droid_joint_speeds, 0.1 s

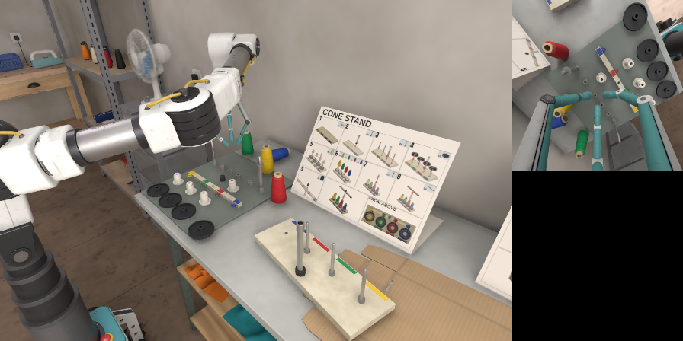R joints 105 36 -86 72 -85 101 100, 638 -167 184, 0 1 -100, -44 90 1, 23, tips 0 -18 199, 16 9 199, -16 9 200. Torso joints 284. Base. Camera 73 -961 630, 55 67 -50, 75 -66 -6

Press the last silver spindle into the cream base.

[-0.02, -0.55, -0.01, -0.38, -0.04, -0.04, 0.12, 0.87, 0.000, 0.000, 0.000, 0.000, 0.000, 0.000, 0.000, 0.000, 0.000, 0.000, 0.000, 0.000, 0.00]
